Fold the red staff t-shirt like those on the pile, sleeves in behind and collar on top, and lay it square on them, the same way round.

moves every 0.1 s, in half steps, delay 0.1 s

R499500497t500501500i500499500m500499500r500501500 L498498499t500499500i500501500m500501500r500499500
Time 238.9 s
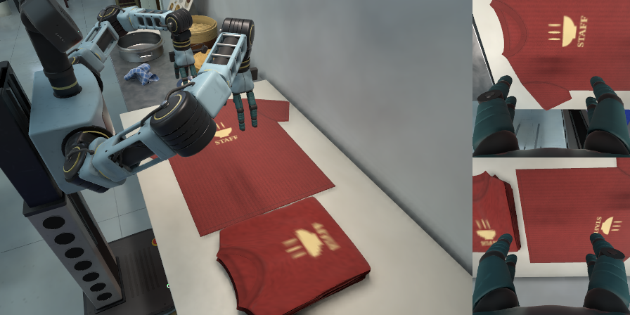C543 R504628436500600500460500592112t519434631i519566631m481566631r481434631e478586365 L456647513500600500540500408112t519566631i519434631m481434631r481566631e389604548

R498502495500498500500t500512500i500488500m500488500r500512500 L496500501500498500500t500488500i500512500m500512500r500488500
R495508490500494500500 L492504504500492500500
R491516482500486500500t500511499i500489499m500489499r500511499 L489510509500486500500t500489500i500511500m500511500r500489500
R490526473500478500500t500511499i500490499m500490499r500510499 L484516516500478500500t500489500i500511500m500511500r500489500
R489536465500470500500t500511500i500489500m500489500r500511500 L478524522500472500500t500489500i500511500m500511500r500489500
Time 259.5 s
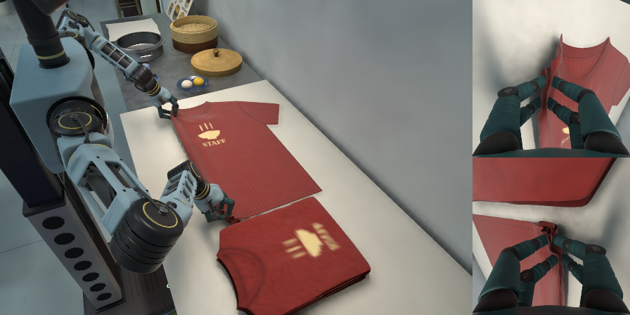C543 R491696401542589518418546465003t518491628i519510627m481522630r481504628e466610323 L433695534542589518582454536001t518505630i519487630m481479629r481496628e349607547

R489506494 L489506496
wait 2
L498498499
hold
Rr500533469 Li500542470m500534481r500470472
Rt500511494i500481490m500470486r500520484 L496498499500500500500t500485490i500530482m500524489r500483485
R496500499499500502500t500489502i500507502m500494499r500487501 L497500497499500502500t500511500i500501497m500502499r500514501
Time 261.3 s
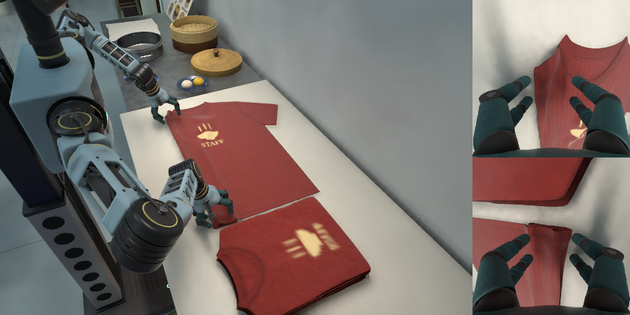C543 R487697399531594513414534462061t518461631i519538631m481538631r481461631e466610323 L429696532531594514586466538060t519538631i519462631m481461631r481538631e349607548

R493500496497500509500t500501500 L491498495495500509500
R493498496495500509500 L493498496497500509500
R494498498496500507500 L494498498497500508500
R494498498498500506500
L496500499
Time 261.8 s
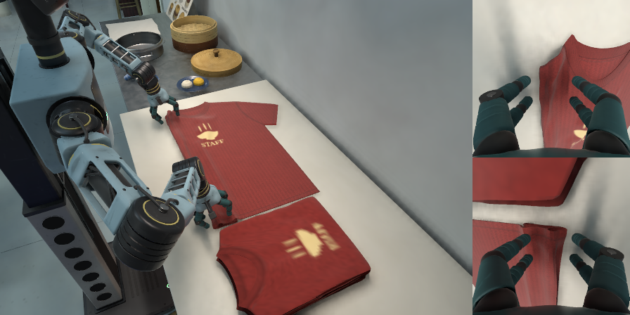C543 R485696398525596511412527461060t518462631i519538631m481538631r481461631e467610324 L427696531525596511588473539060t519538631i519462631m481461631r481538631e350607548

hold
hold
hold
hold
R498490499499500502500t500495500i500505500m500505500r500495500 L499488497499500502500t500505500i500495500m500495500r500505500
R498478499497500503500 L499476497499500504500
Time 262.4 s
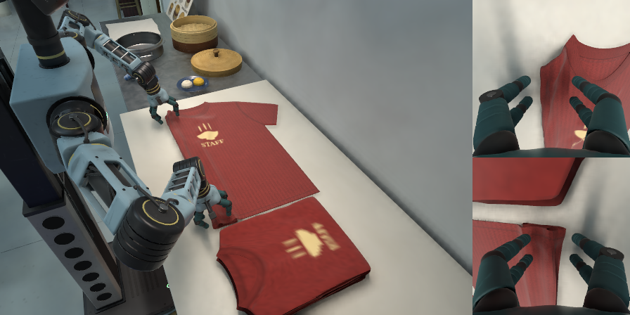C543 R485696398524597511412526461060t518462631i519538631m481538631r481461631e467609324 L427696531524596511588473539060t519538631i519462631m481461631r481538631e350607548

R502458501496500505500 L503458499498500506500m500496500
R505444504496500507500 L508444503497500508500
R516432510497500509500 L517434506497500509500
R527430513497500509500 L527430509494500511500
R542436519496500511500 L542434514494502511500
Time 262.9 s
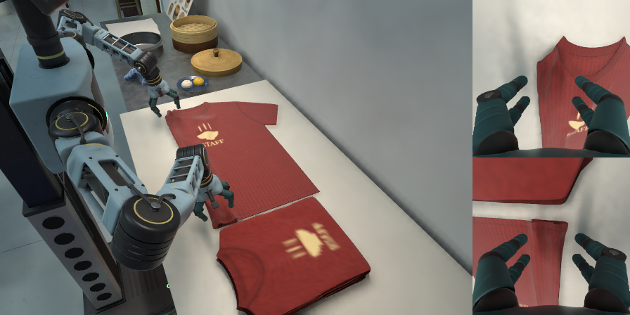C543 R486686399519598508410521461070t518457631i519543631m481543631r481457631e466607323 L429686532519598509590479539070t519543631i519457631m481457631r481543631e349606548

R553444524494500511500 L554444521494502511500
R564456528494500511500e543478540 L567456527496500511500
R569466532494500511500e545478547 L573468529496500511500
R573476533497500509500 L574476530496500511500
R574484531497500509500 L576484530496500511500
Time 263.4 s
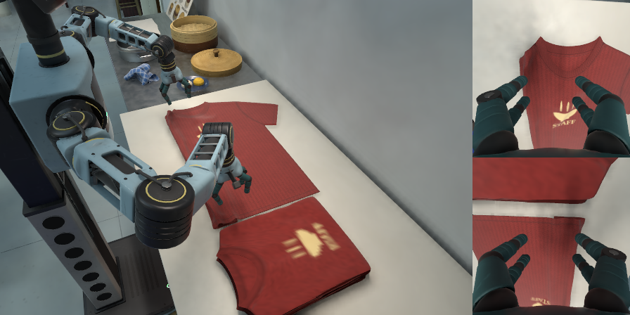C543 R499676405511599504409511460070t518457631i519543631m481543631r481457631e473603330 L442676537511599505591488539070t519543631i519457631m481457631r481543631e361604551

R576490532497500509500 L576488532497500509500
R576492532497500509500 L576492532497500509500
R572496531495500509500 L572494531497500509500
R564496528496500507500e531494563 L564496528497500508500
R550498521498500506500 L550498521498500506500e562500492
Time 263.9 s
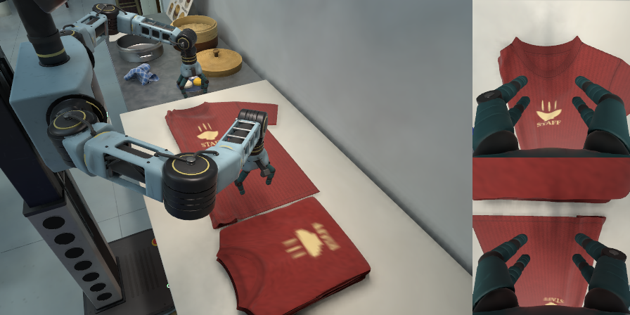C543 R515674412502600501408502460070t518457631i519543631m481543631r481457631e482602342 L458674544502600501592498539070t519543631i519457631m481457631r481543631e381603552

R537496517 L535498514499500504500e545498492
R518496508500500500500 L519496506e528494493
Le515500494
R501500498
hold
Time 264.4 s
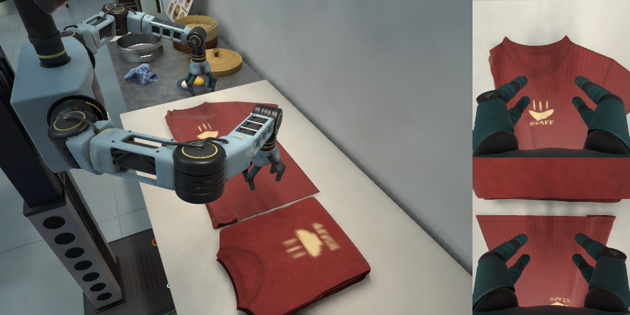C543 R522674415500600500408500460070t518457631i519543631m481543631r481457631e485600350 L464674547499600500592501539070t519543631i519457631m481457631r481543631e390602551

hold
B501500500
B507500500
B518500500
B531500500
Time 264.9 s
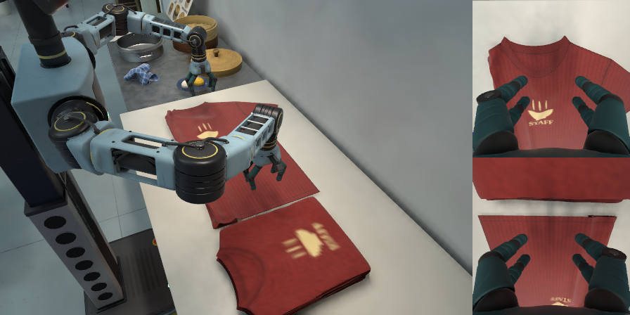C543 R523673415501600500408501460070t518457631i519543631m481543631r481457631e486601350 L465673547500600500592500539070t519543631i519457631m481457631r481543631e391603551

B540500500
B544500500
B542500500
B536500500
B525500500
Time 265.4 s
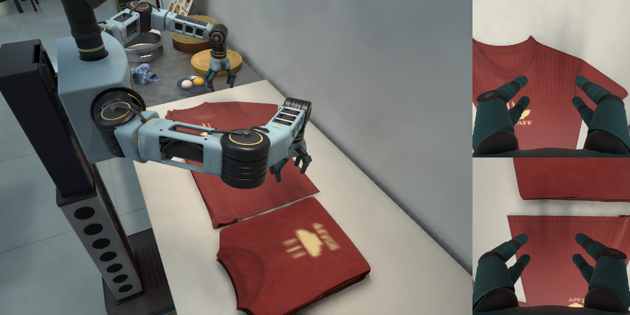C543 R544675424500600500408500460070t518457631i519543631m481543631r481457631e504601358 L486674556499600500592501539070t519543631i519457631m481457631r481543631e409603559

B512500500
R492496497500500500500
hold
hold
hold
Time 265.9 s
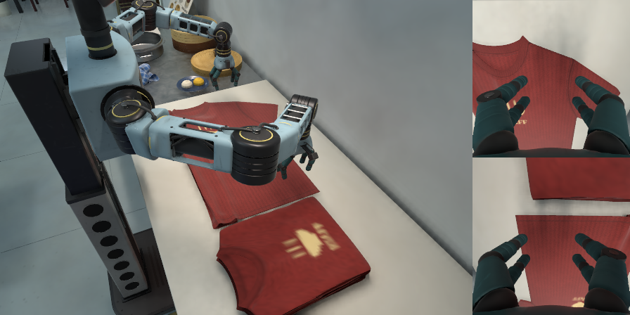C543 R546673426500600500408500460070t518457631i519543631m481543631r481457631e510600360 L489673558500600500592500539070t519543631i519457631m481457631r481543631e414602562

hold
hold
hold
hold
R498506499e501508504 L498506499e506506500
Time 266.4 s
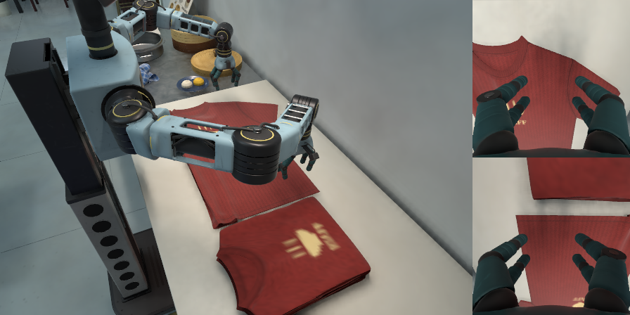C543 R547674426500600500408500460070t518457631i519543631m481543631r481457631e510601361 L490674558499600500592501539070t519543631i519457631m481457631r481543631e415603562

R498522499e502524505 L500520500e506522500
R500540500e501540504 L501540498e504540499
R499554497e501552504 L499554497e504552499
R498564499e502560505 L498564499e504560499
R498560499e501558503 L498560499e504558499
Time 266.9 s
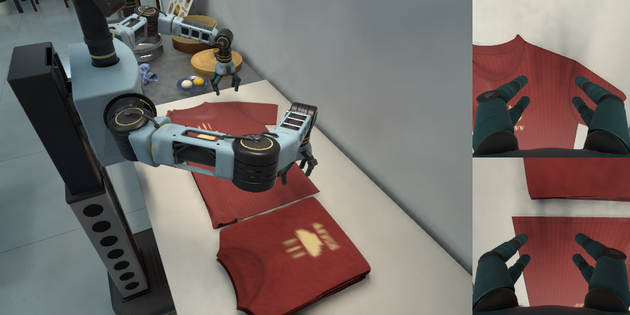C543 R547681426500600500408500460070t518457631i519543631m481543631r481457631e511606361 L490681558499600500592501539070t519543631i519457631m481457631r481543631e415608562

R498554499e501554503 L498552499e503554499
R498544499e501546503 L496544499e504548501
R499540497e501544503 L496542499e503546499
R498530499e499540502 L496532499e503540499
R498518499 Le504526499
